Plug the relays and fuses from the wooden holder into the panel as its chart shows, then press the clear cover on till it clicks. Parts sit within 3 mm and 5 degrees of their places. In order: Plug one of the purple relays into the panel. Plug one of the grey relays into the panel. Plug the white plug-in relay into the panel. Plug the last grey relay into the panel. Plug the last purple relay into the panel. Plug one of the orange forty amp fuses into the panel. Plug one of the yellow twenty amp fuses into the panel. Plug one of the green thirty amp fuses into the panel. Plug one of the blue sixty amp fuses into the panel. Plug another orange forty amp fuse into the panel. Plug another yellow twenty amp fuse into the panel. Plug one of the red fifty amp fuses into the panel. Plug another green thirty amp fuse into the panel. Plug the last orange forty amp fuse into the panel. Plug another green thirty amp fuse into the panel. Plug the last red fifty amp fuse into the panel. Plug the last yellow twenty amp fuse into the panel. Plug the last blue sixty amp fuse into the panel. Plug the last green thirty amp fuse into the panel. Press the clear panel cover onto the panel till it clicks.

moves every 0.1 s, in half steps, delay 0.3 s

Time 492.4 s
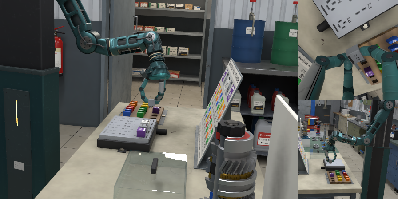C515 R509601604500600500463499593015t500495650i530518651m495503651e438548634

R491520448
R494528470
R495526487
R499516496
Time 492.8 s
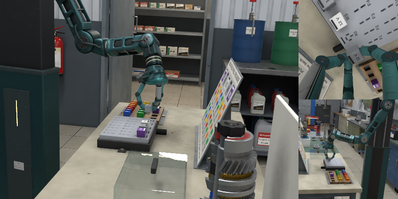C515 R506602585499600500463499593015t500495650i530518651m495503651e438547626

R500508500
hold
hold
R500506500504500501500
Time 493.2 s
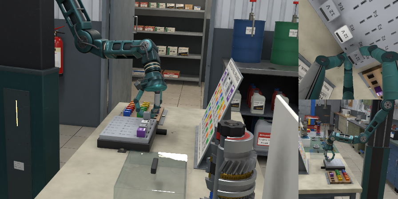C515 R505607581499600500463500593015t500495650i530518651m495503651e439546624

R501512497509500501500
R501512497509500501500
R500510500
R498510501
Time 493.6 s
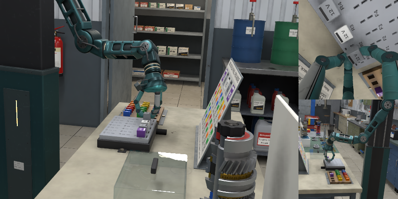C515 R505608581499600501463499593015t500495650i530518651m495503651e439546624

R498510501
R500512500
R500516500
R500518500
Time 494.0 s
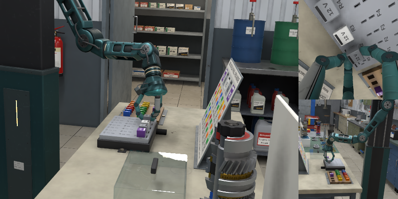C515 R505610580499600505463495593015t500494650i530518651m495503651e440545623

R501520502
R499522503i458476473
R499524503m537478459
R499528503
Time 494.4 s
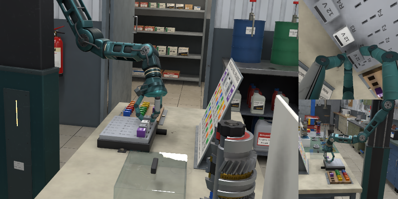C515 R505611580499600505463495593014t500495650i530517651m495503651e441545622

R499532503
hold
hold
R500518500
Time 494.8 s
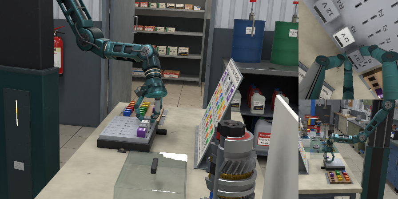C515 R505612580499600505463495593014t500495650i530517650m495503651e441544622

R501510502
R500504500
R500500500
hold
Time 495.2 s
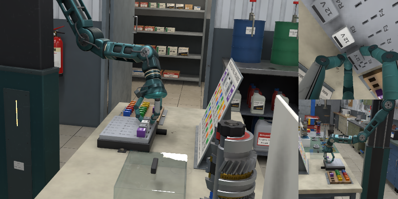C515 R505612580499600505463495593014t500495650i530518650m495503651e441544622

hold
Rt500513491i474485488m524486479
Rt500491503i513508500m493504502
Ri515509499
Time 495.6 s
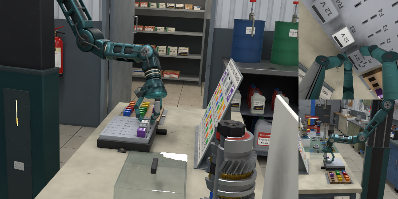C515 R505612580499600505463495593014t500495650i530518651m495503651e440545623

Rt500493502i516509499
Ri506503500m494503502
Ri496498501m498501500
Ri492496502
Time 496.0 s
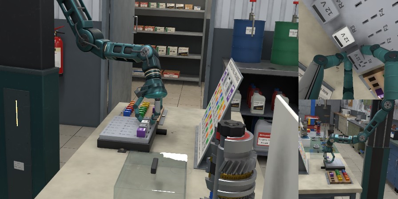C515 R505612580499600505463495593027t500489652i538522651m492505652e440545623

hold
Ri496498501
hold
hold
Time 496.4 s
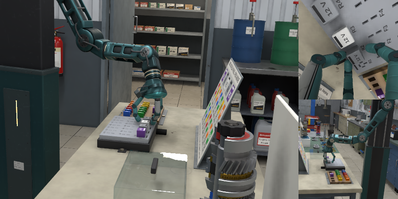C515 R505612580499600505463495593034t500486652i541524651m487507652e440545623

R498490501
R499480503
R500464506
R503454516
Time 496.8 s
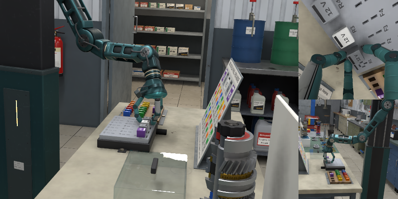C515 R505612580499600505463495593031t500486652i537521652m488507652e440545623

R508460544498500501500
R513474576
R516488598498500501500
R518496608
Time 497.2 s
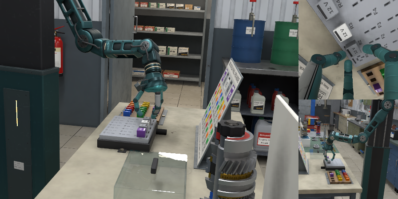C515 R505605582499600505463495593031t500486652i537521652m488507652e439546624

R518500610498500501500
R518500610497500499500
R518502610
R518502608498500501500
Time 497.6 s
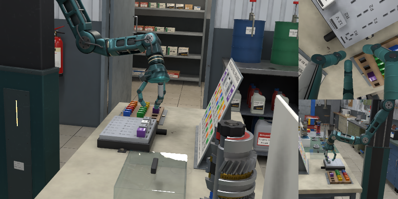C515 R508602601499600503463497593031t500486652i537521652m488507652e439548632

R518502604
R518506595500500500500
R514522578
R509538558500498500500
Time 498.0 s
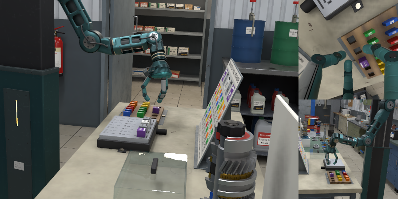C515 R512602625500600501463499593031t500486652i537521652m488507652e440548641

R505548532
R501550510
R500546500
R500536500
